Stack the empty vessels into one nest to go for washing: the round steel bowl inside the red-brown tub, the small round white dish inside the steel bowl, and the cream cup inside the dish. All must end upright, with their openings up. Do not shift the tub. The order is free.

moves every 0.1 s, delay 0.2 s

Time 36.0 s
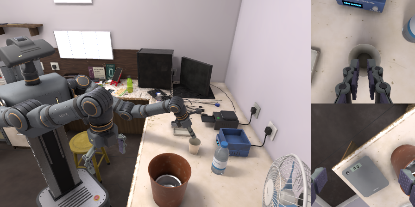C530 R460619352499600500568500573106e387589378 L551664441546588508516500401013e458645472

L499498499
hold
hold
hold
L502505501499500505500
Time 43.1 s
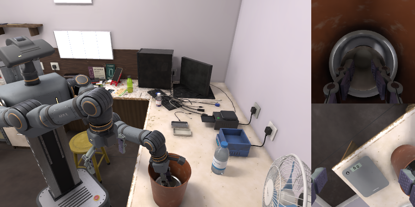C530 R460619352500600500568500573106e387589378 L514674373526596493475500403034e442638433

L499500501500501500490
L499500501500501500490
L499500501500500500490
L498499500500500500486
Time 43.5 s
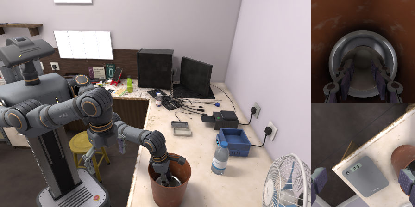C530 R460619352500600500568500573106e387589378 L514674373526596493475500403034e442638433

hold
hold
L498496501
L499487501
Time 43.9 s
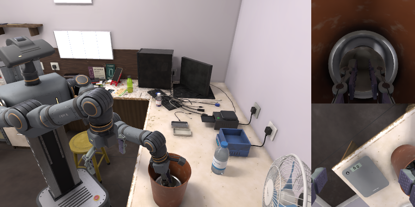C530 R460619352499600500568500573106e387589378 L514674373526596493474500403019e442638433

L499475501
L499458501
L498446501500500499540
L499437500499500495540
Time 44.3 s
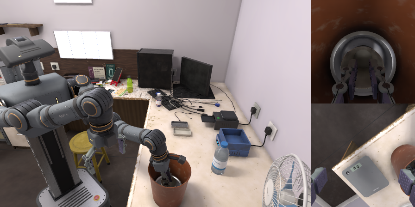C530 R460619352499600500568500573106e387589378 L514671373526596493474500403019e442637432

L499435500498500490540
L499435500496500484540
L500435500494500480540
L500435500494500478540
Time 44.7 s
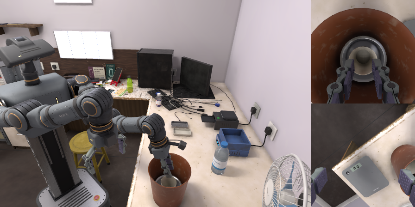C530 R460619352499600500568500573106e387589378 L514651373531595492474500403035e443630430

L500437500494499478540
L500446500495499482530
L500457500497500487500
L500474500499500493500
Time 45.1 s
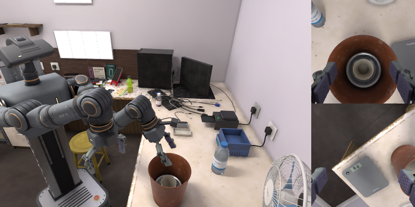C530 R460619352499600500568500573106e387589378 L514629373553584486474500403090e440631427

hold
hold
hold
hold
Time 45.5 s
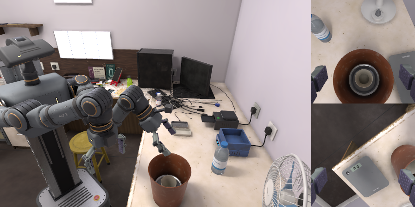C530 R460619352500600500568500573106e387589378 L515618373562577484474500403106e439629426

hold
hold
hold
L499499500
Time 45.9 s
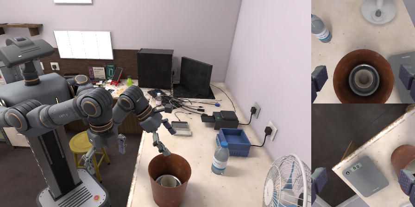C530 R460619352500600500568500573106e387589378 L515618373562577484474500403106e439629426

hold
hold
hold
hold
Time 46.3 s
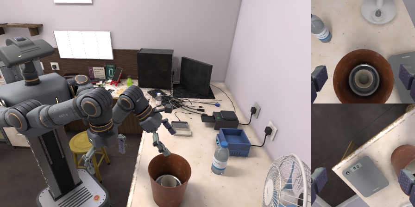C530 R460619352500600500568500573106e387589378 L515618373562577484474500403106e439629426

done
